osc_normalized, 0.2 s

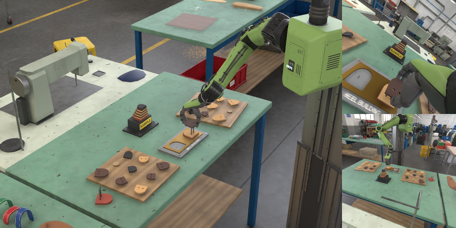R 236 -521 85, 2 -2 -100, 44 -90 2, 50, tips 15 14 124, 24 79 125, 6 79 125, -10 42 56. Base. Camera 1276 1219 1283, -41 -77 -49, -88 48 -1

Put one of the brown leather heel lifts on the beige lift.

[0.000, -0.001, -0.013, 0.000, 0.000, 0.000, 0.26, 0.000, 0.000, 0.000, 0.000, 0.000, 0.000, 0.000, 0.000, 0.000, 0.000, 0.000, 0.000, 0.000, 0.000, 0.000]
